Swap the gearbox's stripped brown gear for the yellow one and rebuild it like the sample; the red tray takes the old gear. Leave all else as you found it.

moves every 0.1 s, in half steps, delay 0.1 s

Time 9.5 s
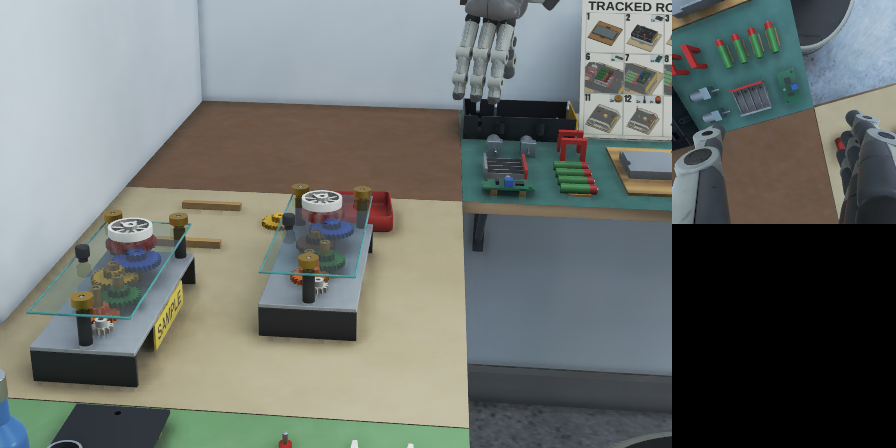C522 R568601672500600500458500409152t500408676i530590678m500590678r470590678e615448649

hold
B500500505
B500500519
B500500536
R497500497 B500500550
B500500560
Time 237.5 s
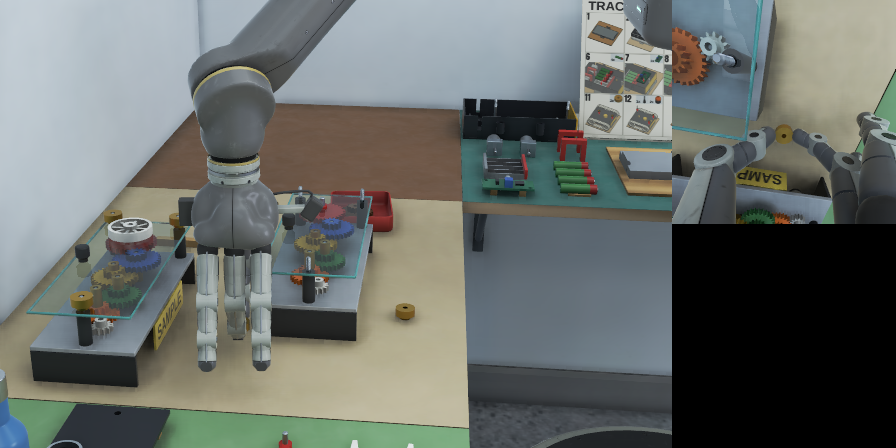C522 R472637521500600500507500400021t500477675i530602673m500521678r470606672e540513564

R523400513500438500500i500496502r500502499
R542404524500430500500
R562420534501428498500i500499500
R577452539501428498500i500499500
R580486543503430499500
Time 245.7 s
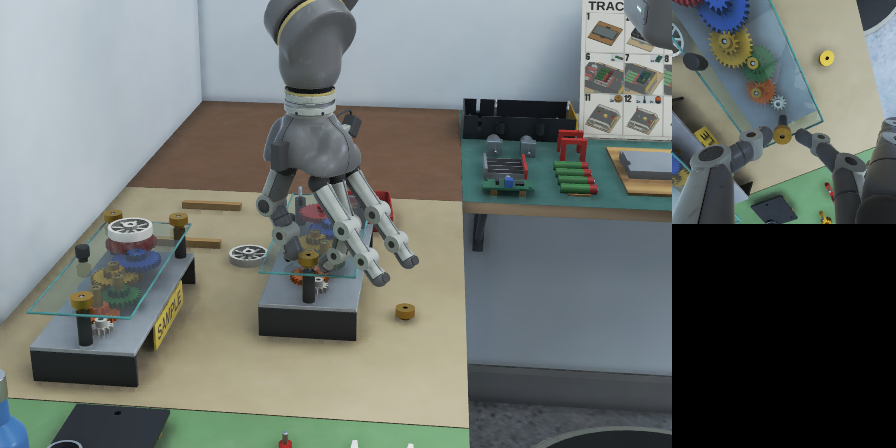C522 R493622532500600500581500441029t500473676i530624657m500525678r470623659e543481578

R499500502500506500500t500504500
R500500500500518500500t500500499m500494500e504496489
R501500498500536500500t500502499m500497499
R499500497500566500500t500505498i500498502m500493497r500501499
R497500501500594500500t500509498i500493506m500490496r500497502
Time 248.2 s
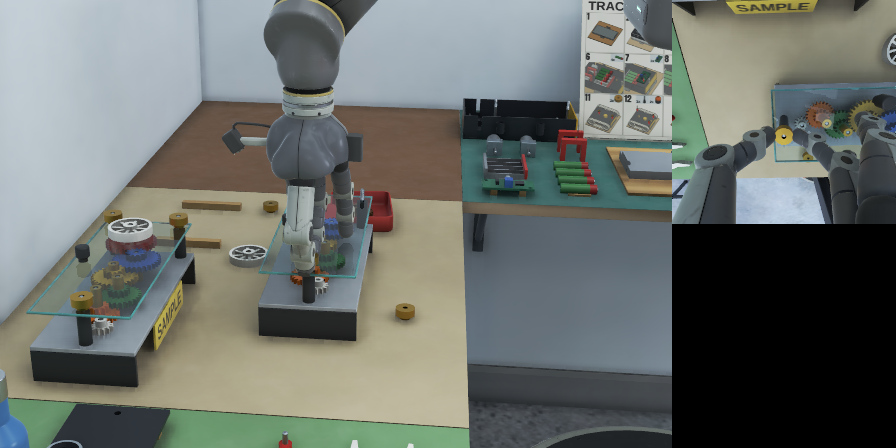C522 R493622532500600500528500596020t500477676i530600675m500520678r470595676e566487536

R501498498500566500500
R500500500500524500500
hold
hold
R500498500500494500500t500504499m500493497
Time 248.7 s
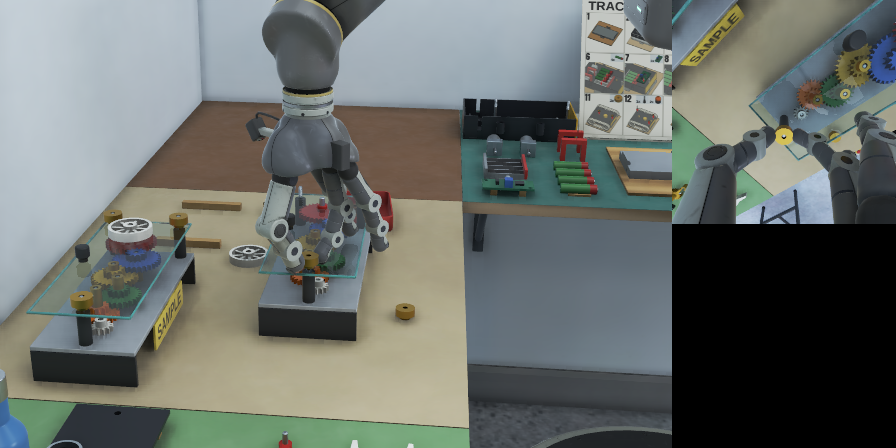C522 R493622532500600500572500570020t500477676i530600675m500521678r470595676e569490531

R500498500500484500500t500501500m500499500
R500500500500444500500t500499500m500501500
R502500501500404500500t500497500m500502500
R499500502499388502500t500496500m500503500
R499500502499386502500
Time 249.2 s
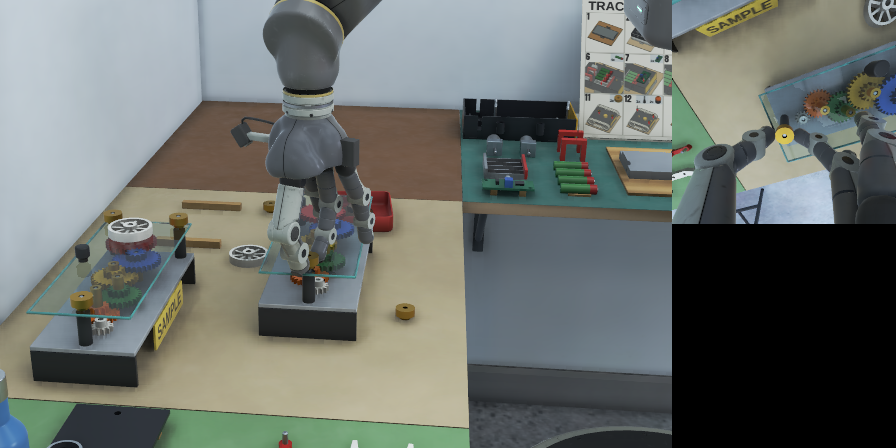C522 R493622532500600500538500593024t500476676i530600675m500523679r470595676e567487535

R500498500500386500500t500499500m500502500
R500498500501386498500i500506497m500502500r500507497
R500498500500386500500i500510494r500512494
R499500502500386500500i500513492m500500499r500517491
R500500500500388500500i500511493r500516490e479490535
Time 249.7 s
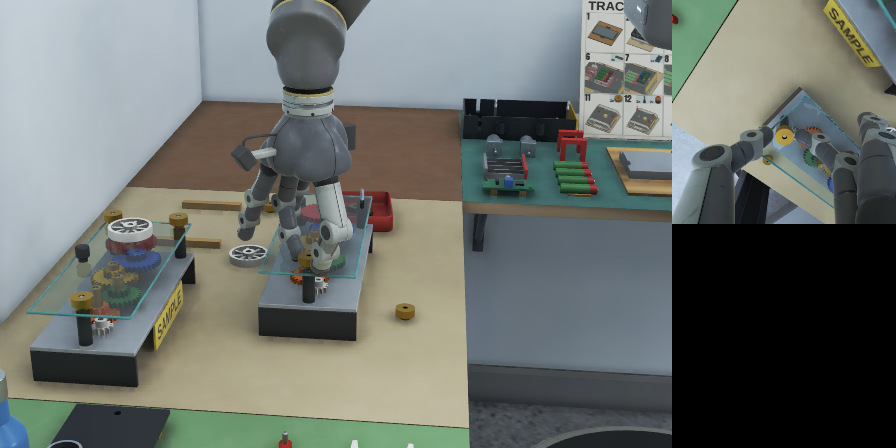C522 R493622532500600500434500575029t500473676i530605672m500526679r470601674e560481546

R500500500500388500500t500499500i500510492r500515489
R502500501501386498500i500506495r500511491
R500500500501386498500i500506495r500509493
R500500500500388500500r500506495
R500500500500386500500i500506495
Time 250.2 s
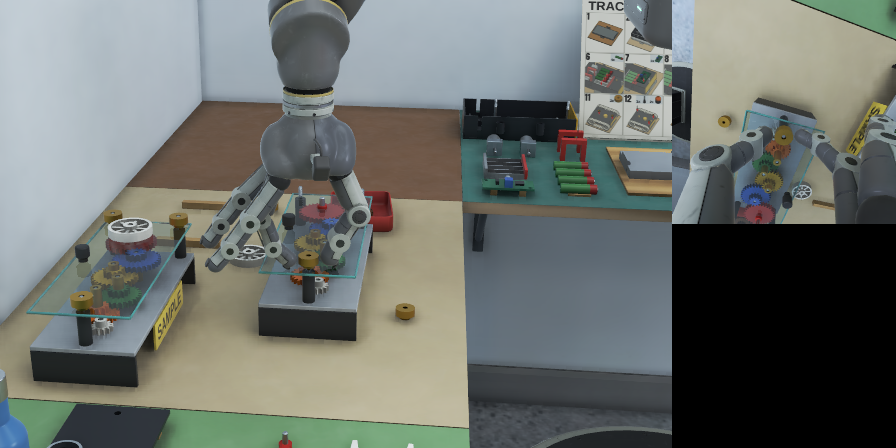C522 R493622532500600500403500475029t500473676i530615666m500525678r470621660e553479556

R500498500500386500500
R500498500500388500500i500505496
R502500501501388498500i500505496
R502500501501386498500i500505496
R499500502500386500500i500505495
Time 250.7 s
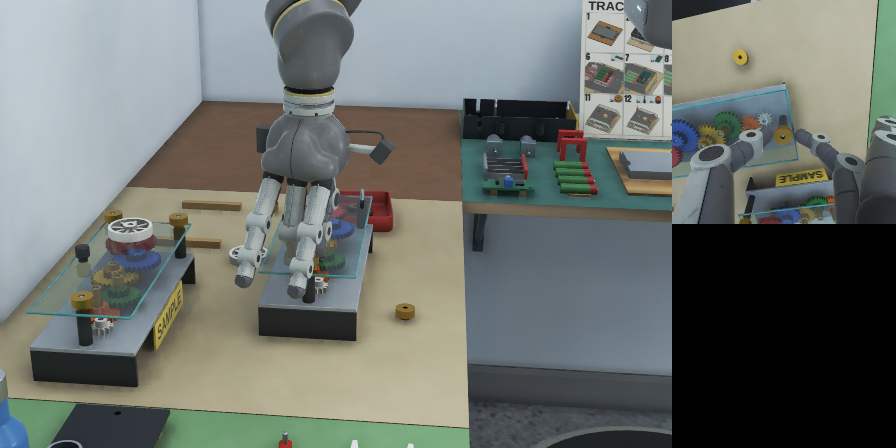C522 R493622532500600500489500401029t500472676i530620661m500525678r470625657e547479570

R499500502500388500500
R502500501500390500500i500504496
R500500500500396500500
R500500500500434500500i500505496
Ri500505496
